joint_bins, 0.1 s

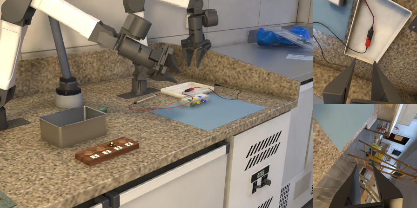R joints 43 18 102 -4 83 60, 419 118 162, 57 70 -43, -11 58 81, 32. L joints -63 -10 114 67 92 38, 184 491 112, 4 14 -99, -98 -18 -6, 40. Camera 1181 -744 428, -67 68 -30, 71 70 2

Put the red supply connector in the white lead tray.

128 128 128 128 128 128 108 128 128 128 129 128 128 135
